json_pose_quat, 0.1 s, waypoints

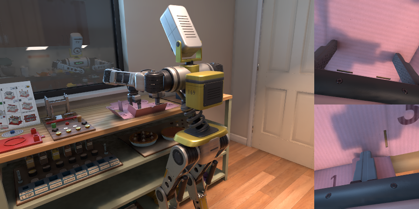R 429 -65 33, 0 0 -100, -2 -100 0, 0. L 503 76 15, 0 -5 -100, -100 2 0, 109. Base. Camera -765 779 453, 79 -55 -27, -58 -81 -4
{"right": {"position": [0.429, -0.065, 0.033], "rotation": [0.002, 1.000, -0.008, 0.002], "gripper": 0.000}, "left": {"position": [0.503, 0.076, 0.015], "rotation": [0.017, 0.701, -0.713, 0.017], "gripper": 0.109}, "base": [0.000, 0.000, 0.000]}

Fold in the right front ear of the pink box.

{"right": {"position": [0.450, -0.066, 0.042], "rotation": [-0.002, 1.000, -0.008, 0.001], "gripper": 0.040}, "left": {"position": [0.502, 0.077, 0.000], "rotation": [0.025, 0.699, -0.714, 0.013], "gripper": 0.110}}
